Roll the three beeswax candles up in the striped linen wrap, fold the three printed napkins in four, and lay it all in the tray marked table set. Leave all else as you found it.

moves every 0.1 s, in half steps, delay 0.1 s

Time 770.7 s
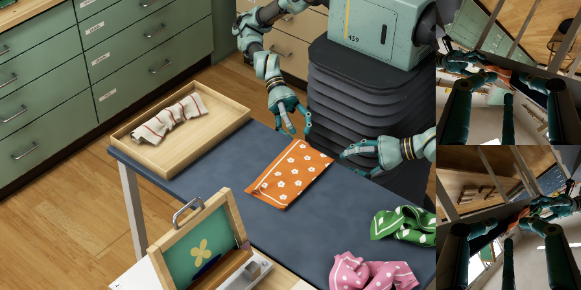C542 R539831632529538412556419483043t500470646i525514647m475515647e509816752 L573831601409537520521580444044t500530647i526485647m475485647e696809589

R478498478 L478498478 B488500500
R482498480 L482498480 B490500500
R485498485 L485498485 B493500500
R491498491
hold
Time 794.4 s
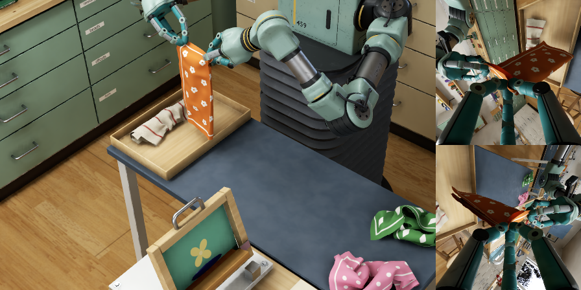C542 R460754641553559439516422439000t500492649i508504648m498505647e436770726 L481754622434559547562578489000t500509645i505496643m494496644e565769577

R493506529501500502500 L494506531
R496510521 L497508523
R497514515 L496512518
R498518513 L498518513
R499522510 L499524510
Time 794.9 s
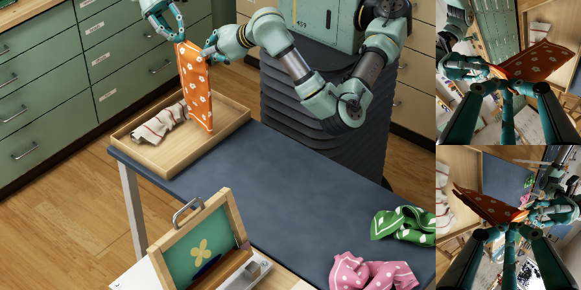C542 R458756647553559439516422439000t500492649i508504648m498505647e436771732 L479756628434559547562578489000t500509645i505496643m494496644e562771579

R499526507 L499528507
R501530506 L499532507
R500532504 L500532504
R500534504 L501532502
R496534497 L498534497
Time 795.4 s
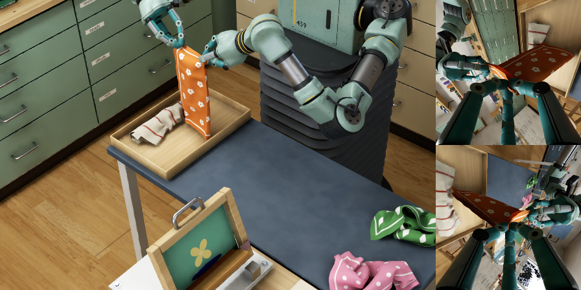C542 R457762649553559439516422439000t500492649i508504648m498505647e437774735 L478762630434559547562578489000t500509645i505496643m494496644e562776580

R492534491 L492534491
R487534482 L486534483
R482532476 L480532477
R477530472 L477530472
R473526469 L476528470
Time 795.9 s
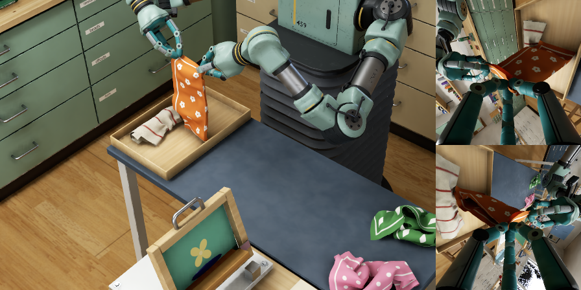C542 R455769647553559439516422439000t500492649i508504648m498505647e438777736 L475769628434559547561578489000t500509645i505496643m494496644e563780581

R472524467 L472524467
R471520466 L470522467
R469520465 L468518463
R468516463 L467516461
R467516461 L467514461
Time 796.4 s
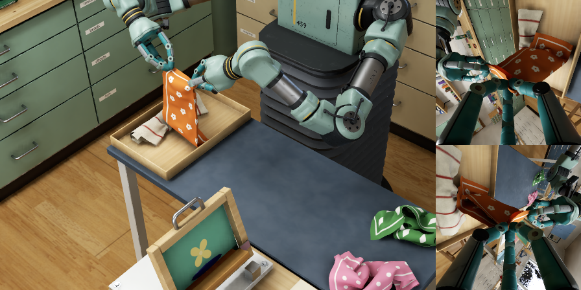C542 R449775640553559439517422439000t500492649i508504648m498505647e438778731 L469775621435559548562578489000t500509645i505496643m494496644e563782582

R467512461 L467512461
R467510461 L468510463
R468508463 L468508463
R468506463 L468508463
R471508464 L469508465
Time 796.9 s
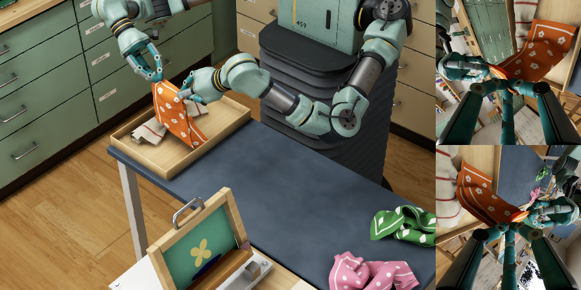C542 R441778632553559439517422439000t500492649i508504648m498505647e437776724 L462778613435559548562578489000t500509645i505496643m494496644e560781582

R471508466 L471510466
R473510469 L473510469
R474510471 L476512470
R477514472 L477514472
R477522472 L476522470
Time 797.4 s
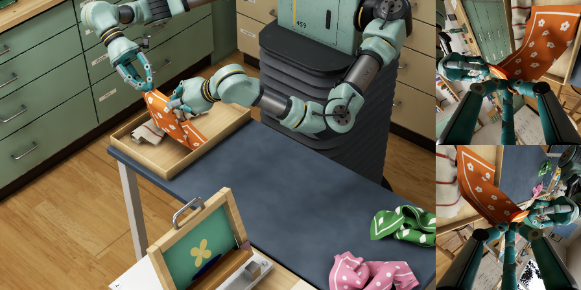C542 R435780625553559439517422439000t500492649i508504648m498505647e437773716 L455780606435559548562578489000t500509645i505496643m494496644e556778584

R477530472 L474530471
R478538473 L475538473
R479542475 L479542475
R483542478 L484542479
R486540483 L487540482
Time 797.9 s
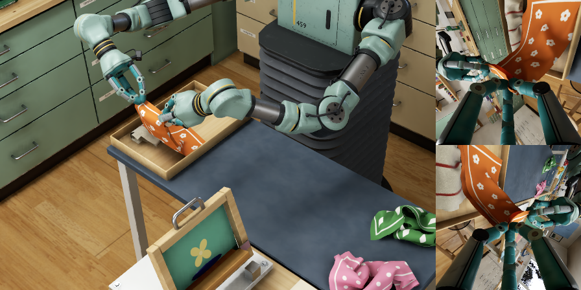C542 R430787619553559439516422439000t500492649i508504648m498505647e439773710 L450787600435559548562578489000t500509645i505496643m494496644e553778586

R489536485 L489536485
R491534489 L491534489
R494530490 L494530490
R498526492 L496526493
R500518496 L500518496
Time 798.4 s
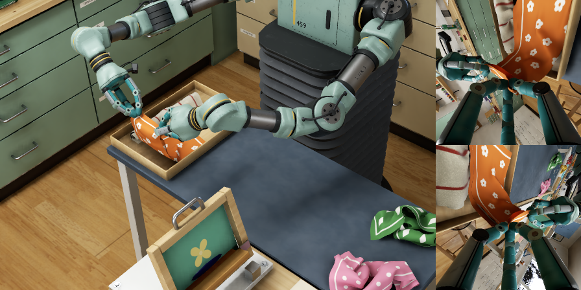C542 R427795616553559439517422439000t500492649i508504648m498505647e440774706 L447795597434559548562578489000t500509645i505496643m494496644e551780588

L502508499
hold
hold
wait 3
R507496501
hold
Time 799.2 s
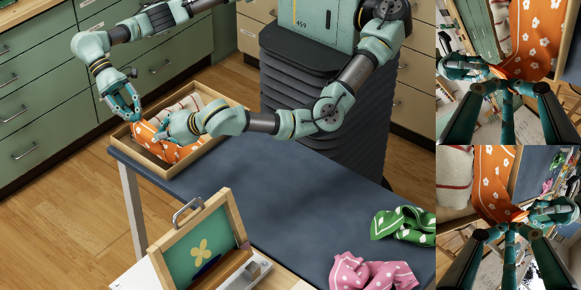C542 R426797615553559439517423439000t500492649i508504648m498505647e440774705 L447797596434559547562578489000t500509645i505496643m494496644e551780589

hold
L505496502
hold
L504496500
hold
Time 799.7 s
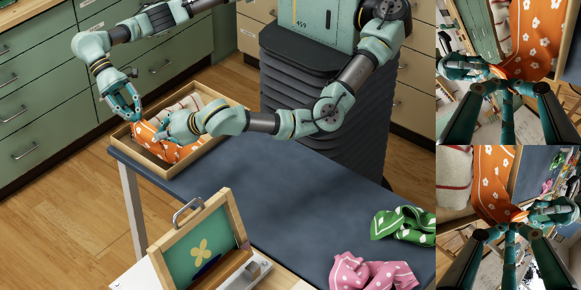C542 R426797615553559439517423439000t500492649i508504648m498505647e440775705 L447797596434559547562578489000t500509645i505496643m494496644e551780589

hold
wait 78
R511496508499490510500 L509498509489510501500
R520498516497482520500 L513500515479522503500
R526500522498474529500 L518502520471530505500
R529504527497472531500 L519504521467534507500
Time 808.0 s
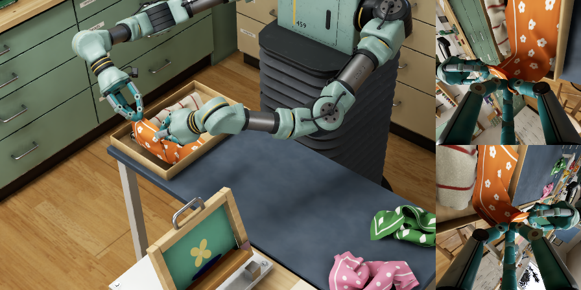C542 R428798617552562441525423441000t500492649i508504648m498505647e440774705 L448798598437561548560577480000t500509645i505496643m494496644e551779588

R531506526498470533500e498502513 L523508524467536507500
R532508528498470533500 L523510524467536507500
R534510527500470532500 L525510525466536505500
R535514529500472532500 L528514526466534505500
R535516531500472532500 L528516526466534505500
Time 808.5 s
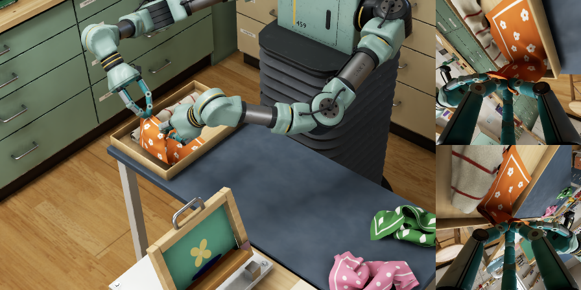C542 R433800622548572451553431450000t500491649i508504648m498505647e439775710 L451800602446570547548571449000t500509645i505496643m495496644e551776587

R535520531498472533500 L529520527467536507500
R537522530498470533500 L529522527467536507500
R537524530498470533500 L530524529467536507500
R537524530500470532500 L531524526466534505500
R535522529499472531500 L531524526467534507500
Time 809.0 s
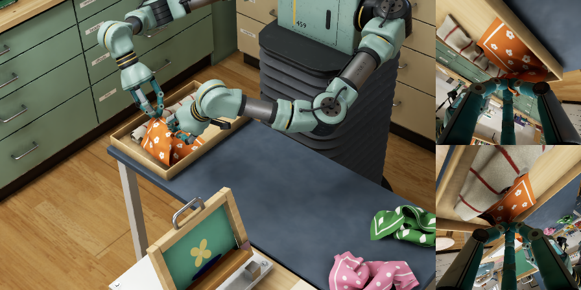C542 R439805628539582458575445464000t500491649i508504648m497505647e438776717 L457805608454578542529558424000t500509645i505496643m494496644e553775586

R535522529499472531500 L531524526467534507500i486509490
R534522527499474531500 L530526525467534507500
R534522527499472531500 L530526525469532506500e503504498
R533522525501474530500 L529524523469532506500e503502498
R530522525500478525500 L528524521474526503500e504506500
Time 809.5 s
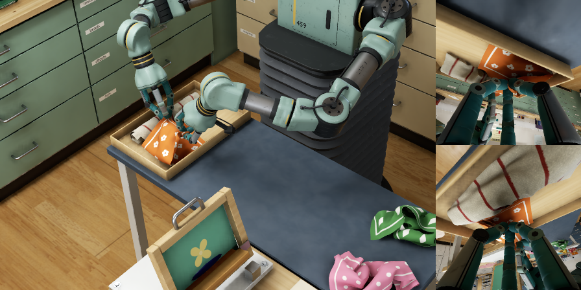C542 R446810634529589463591463481000t500492649i508504648m497505647e438776722 L462811613459585533507540408000t500509645i505495644m494496644e555775584

R527522524500482521500 L527524519479522503500
R526520522500486516500 L526524518483516503500
R523520521501488513500 L523522517486514503500
R522518520501488513500 L521520513486514503500
R519516517501490513500 L520518512488512502500
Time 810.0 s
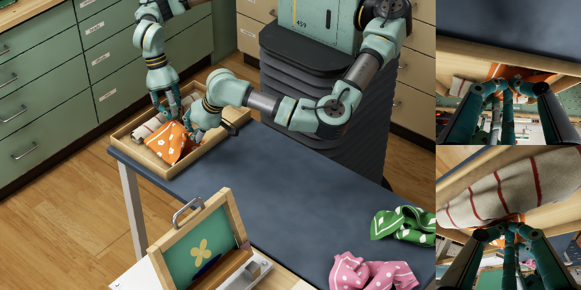C542 R451815638521592466596475492000t500492649i507504648m497505647e438777726 L466816617461588527493526404000t500509645i505495644m494496644e556777584

R514510513500492509500 L516512507491510500500
hold
hold
hold
L503498498500498500500
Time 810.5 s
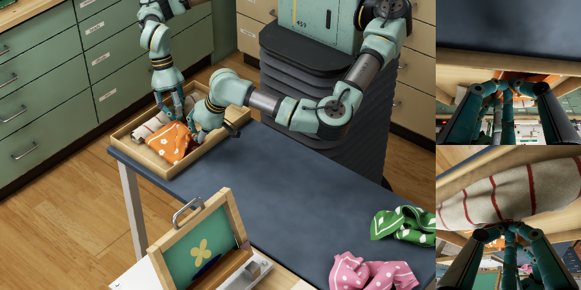C542 R453817640518592467598479497000t500492649i507504648m497505647e438778728 L468819619462589525487522403000t500509645i505495644m494496644e557777583

hold
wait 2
R502498503 L507498501
R504500507 L511498503
R505500509 L514498504
R505500509i475486482m520485484 L514498504
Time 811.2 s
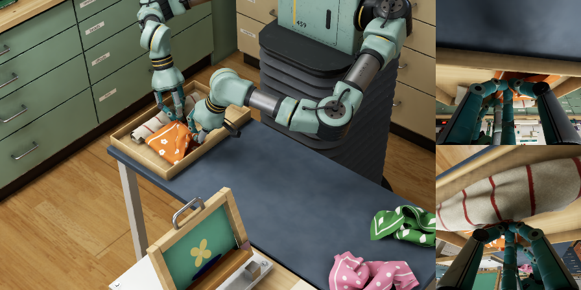C542 R453817640518592467598479497000t500492649i507504648m497505647e438778728 L468819619462589525488522403000t500509645i505495644m494496644e557778583

R504498507t500515490i482490487m513490489 Lt500492495i493507494m509506494
R501496506t500501495i497498495m499498496 L509498500t500501499i503501500m499500500
R500496504t500492497i507504498m488504499 Lt500508501i510497503m491496503
Rt500491498i509505499m487505501 Lt500509501i511496503m490495503
Rt500491500i510505500m487505502 Lt500508502i509496503m491495502
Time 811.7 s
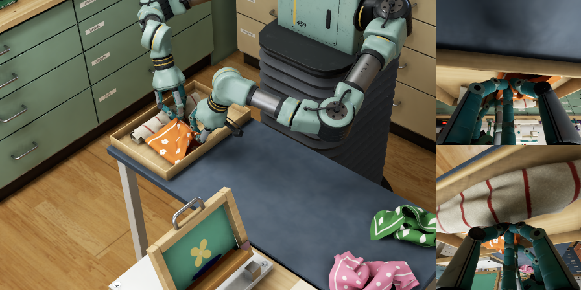C542 R453818641518593467598480496007t500487646i510506646m492506645e438778729 L470819620462589525488521403009t500513645i510494645m490494645e558778583

Rt500496500i505503500m494503501 Lt500503501i504498501m496498501
Ri501501500m499501500
Rt500501500m501500500
L503496501
R503496501 Lm501500500
R503494501 L503494501
L504494500
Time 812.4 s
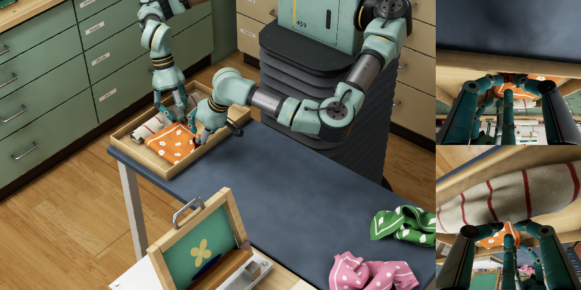C542 R453818641518593467598479496021t500482646i516509646m484509647e438778729 L470819620462589525488522403021t500519647i516491647m484491647e558778583

R502494503 L505494502
R503494505t500497500i502501500m497501500 L507494501t500502500i503499500m497499500
R504492507 L510492501
R505488509 L512490500t500502500i502499500
R505484513 L519488501
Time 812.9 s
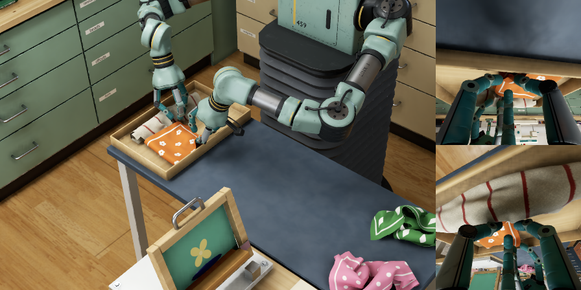C542 R453817642518593467598479496025t500479646i517510646m482510647e438778730 L471818620462589525488522403025t500520647i518490646m482490647e558778583

R505482518 L523486501
R505480520 L528482500
R504476523t500497500i503502500m498502500 L531480499t500503500i503498500m498498500
R504472523 L533476498
R503468526 L535472497
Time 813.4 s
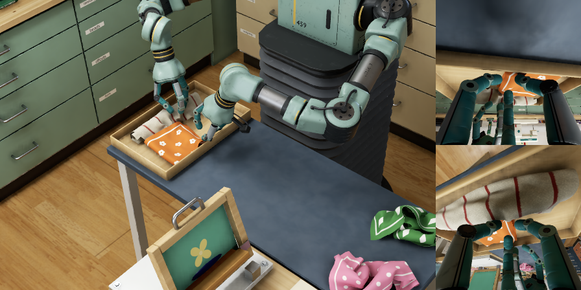C542 R454814646518593467598480496028t500478646i519511646m481511647e437776733 L475815620462589525488522403028t500522647i519489646m481489647e561777580

R503464526 L538466495
R501458527 L542460493m499500500
R500452528 L547454490
R500450528 L549452489
R501462522 L536462491
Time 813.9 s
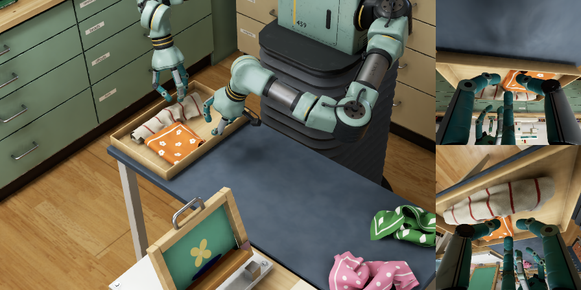C542 R453806651518593467598480496032t500476646i521512646m480512647e436772737 L483808618462589525488522403032t500524647i521488647m479488647e567774577

hold
R503490505
hold
hold
hold
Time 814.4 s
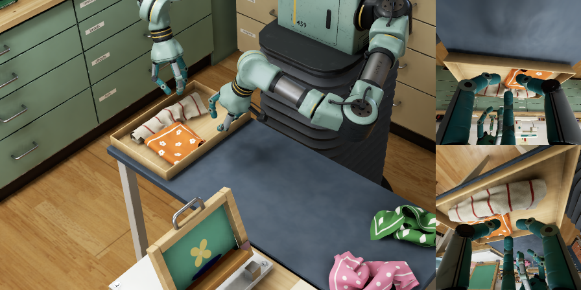C542 R453803653518593467598479496032t500476646i521512646m480512647e436770739 L486805618462589525488522403032t500524647i521488647m479488647e570771575

hold
B499503500
B496513500
B493527500
B489540499
B486550499
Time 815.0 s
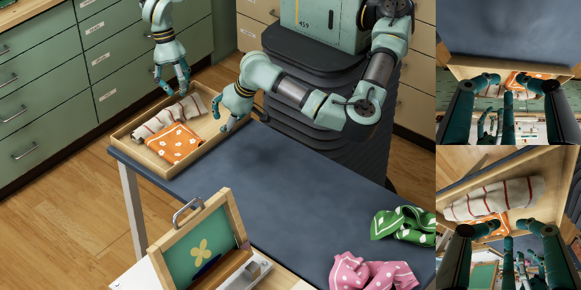C542 R457803651519592467598479496032t500476646i521512646m480512647e441770736 L490805616463590524488521403032t500524647i521488647m479488647e575771572

B484556500
B484558500
B484556500
B486551500
B489542500
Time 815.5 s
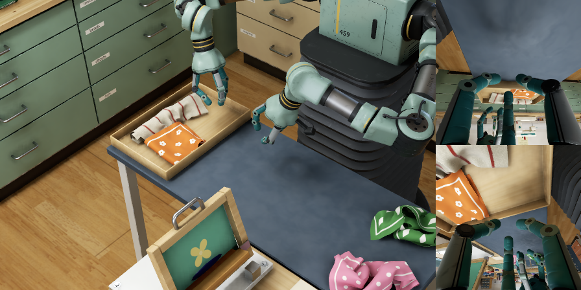C542 R485802637518593467598480496032t500476646i521512646m480512647e468770723 L518805601462589525488522403032t500524647i521488647m479488647e601771559

B492530500
B495515500
hold
hold
hold
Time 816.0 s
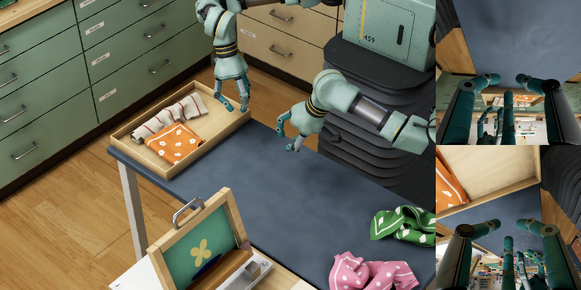C542 R498802630518593467598480496032t500476646i521512646m480512647e480770717 L531805595462589525488522403032t500524647i521488647m479488647e613771552

hold
hold
hold
hold
hold
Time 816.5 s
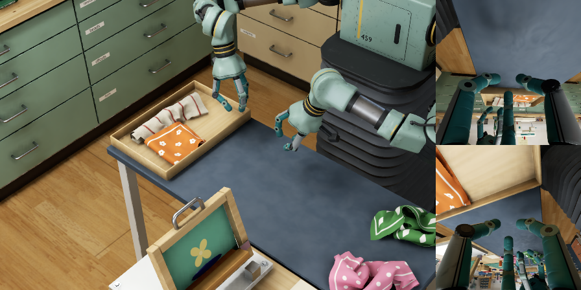C542 R497802631518593467598480496032t500476646i521512646m480512647e480770717 L530805595462589525488522403032t500524647i521488647m479488647e614771552

hold
hold
hold
R503496498t500499500i501500500m499500500 L507496496
R505494493499504498500t500496500i504502500m496502500 L522488483500494496500t500509500i507496500m493496500
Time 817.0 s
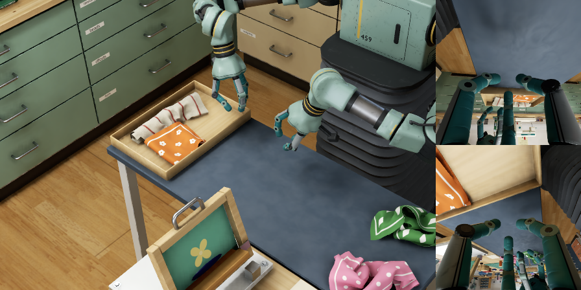C542 R497803631518593467598479496032t500476646i521512646m480512647e480770717 L530805595462589525488522403032t500524647i521488647m479488647e614771552

R507490484497506495500 L540478466500488491500i508495500m492495500
R511488478496510493500 L555470451500482488500m493496500
R512486477496510493500 L563468444500480488500i503498500
R512486477498510492500 L564470443499480487500
R512486477498510492500 L564470446499480487500
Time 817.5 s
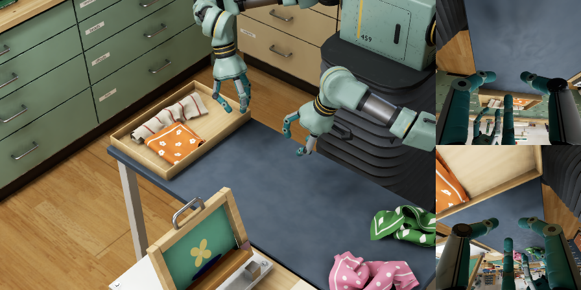C542 R498801627520591464597476491040t500472646i524514646m476514647e480770715 L538801588465591521499522403050t500533647i528484647m472484647e620767549

R512488477498510492500 L563470444499480487500
R512488477496510493500 L563472444499480487500
R512488477496510493500 L564474443499480487500
R512488477495510491500 L565476445501480486500
R513488479495512491500 L565478445501480486500
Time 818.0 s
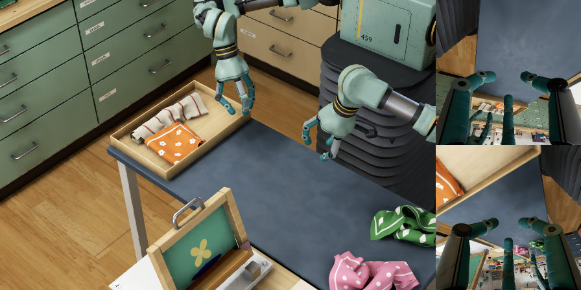C542 R500799623522589461594470485040t500472646i524514646m476514647e480772711 L551796576471594517514521403050t500533647i528484647m471483647e631761545

R513490479495512491500 L564480446499480487500
R514490481496510493500 L564484446499480487500
R514490481496510493500t500495500i504502500m496502500 L564484446499480487500t500504500i503498500m497498500
R513490481498510492500 L564488446499480487500t500505500i505497500m496498500
R513492481497510490500m496502500 L564488446497480486500
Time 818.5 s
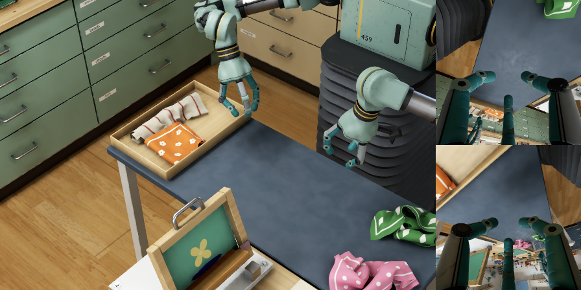C542 R503797618524587457591464479044t500470646i526515646m474515647e480774708 L564793565478597513529520407053t500535647i530483647m470483647e642756544

R514492481497510490500 L564490446495480487500i502499500
R515494482499510489500 L564490446495480487500
R515492482499510489500 L564492446496480489500
R514492483497508490500 L565492448496480489500
R514492483497508490500 L565492448496480489500
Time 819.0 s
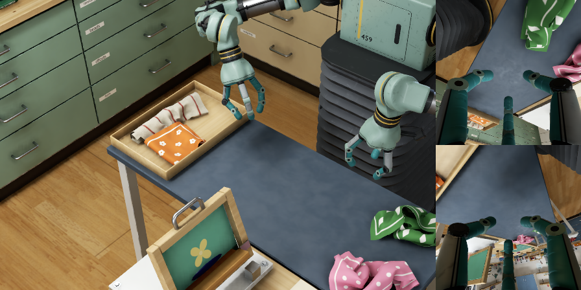C542 R505796614527585454587458473050t500467646i528516646m471516647e481776705 L577791554485598509544514411059t500538647i533481647m467481647e652752543

R514494483497508490500 L565492448493480488500
R514494483499510489500 L566492449495480487500
R514494483499510489500 L566492449493480488500
R515494485497510490500 L566494449495480487500
R515494485497508490500 L566494449495480487500
